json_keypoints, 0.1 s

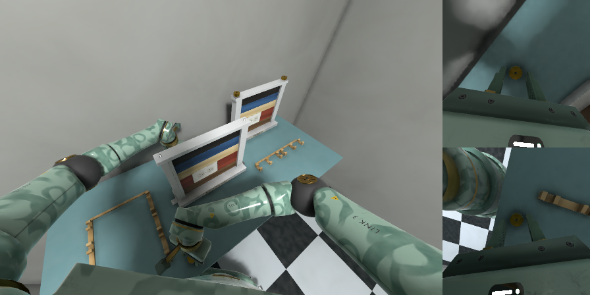R 192 114 36, -22 7 -97, 34 94 -1, 42. L 602 276 36, 21 -8 -98, -34 -94 0, 42. Base. Camera 141 10 624, 67 8 -74, 12 -99 0
{"right": {"points": [217.9, 104.7, 153.1, 181.2, 84.4, 36.5, 202.4, 142.7, 36.1]}, "left": {"points": [577.7, 285.3, 152.9, 591.8, 246.9, 35.9, 613.0, 305.3, 35.8]}, "base": [0.0, 0.0, 0.000]}

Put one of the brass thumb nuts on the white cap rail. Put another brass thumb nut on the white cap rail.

{"right": {"points": [217.2, 104.5, 135.7, 180.6, 84.4, 19.0, 201.8, 142.7, 18.8]}, "left": {"points": [577.8, 285.3, 135.3, 592.2, 247.1, 18.2, 613.4, 305.4, 18.2]}}
